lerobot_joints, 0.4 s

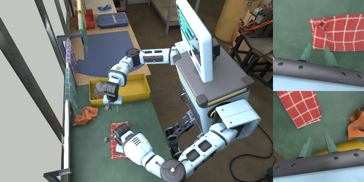R joints 100 28 -82 88 79 -92 -16, 536 -135 114, 0 0 -100, 97 -25 0, 38. L joints 100 27 -92 89 79 -82 38, 523 122 60, 1 0 -100, -41 -91 0, 36. Torso joints 445. Base. Camera 564 574 1086, -16 -64 -75, -97 22 2
{"right_j1.pos": 99.7, "right_j2.pos": 28.2, "right_j3.pos": -82.0, "right_j4.pos": 88.3, "right_j5.pos": 78.7, "right_j6.pos": -91.7, "right_j7.pos": -16.3, "right_grip.pos": 34, "left_j1.pos": 100.0, "left_j2.pos": 27.2, "left_j3.pos": -91.9, "left_j4.pos": 88.5, "left_j5.pos": 79.1, "left_j6.pos": -82.1, "left_j7.pos": 38.1, "left_grip.pos": 33, "t1.pos": 445.0, "forward.pos": 0.0, "left.pos": 0.0, "turn_left.pos": 0.0}

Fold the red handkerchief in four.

{"right_j1.pos": 99.7, "right_j2.pos": 28.2, "right_j3.pos": -82.0, "right_j4.pos": 88.3, "right_j5.pos": 78.7, "right_j6.pos": -91.7, "right_j7.pos": -16.3, "right_grip.pos": 34, "left_j1.pos": 99.0, "left_j2.pos": 27.5, "left_j3.pos": -92.5, "left_j4.pos": 89.9, "left_j5.pos": 78.5, "left_j6.pos": -81.6, "left_j7.pos": 55.4, "left_grip.pos": 33, "t1.pos": 445.0, "forward.pos": 0.2, "left.pos": 0.1, "turn_left.pos": 0.0}
